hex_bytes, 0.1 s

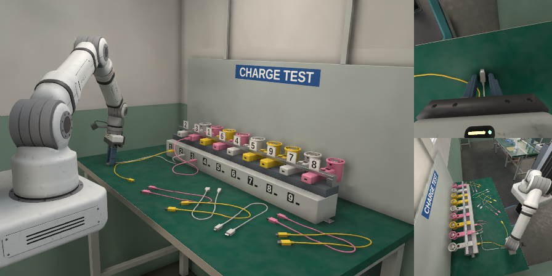R -403 456 1434, -15 99 -9, -54 -1 84, 26. Base. Camera 472, 1 23 97, 100 -2 0

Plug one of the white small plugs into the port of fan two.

7FD800806800800800C3E800800800
